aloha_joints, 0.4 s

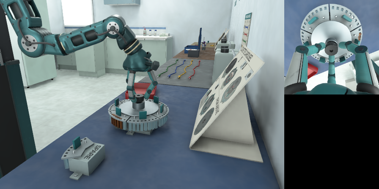R joints -22 11 97 8 -69 168, 471 176 109, 0 0 -100, -83 -56 0, 39, tips 0 -29 152, 28 16 152, -20 12 153. Torso joints 835. Camera 797 -429 350, -43 84 -33, 89 45 0
[-0.392, 0.193, 1.698, 0.138, -1.207, 2.935, 0.27, 0.000, -0.029, 0.152, 0.028, 0.016, 0.152, -0.020, 0.012, 0.153, 0.835]

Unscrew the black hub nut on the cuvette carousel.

[-0.276, 0.288, 1.559, 0.610, -1.499, 2.108, 0.11, 0.000, -0.003, 0.140, -0.004, -0.003, 0.134, 0.011, -0.006, 0.131, 0.835]
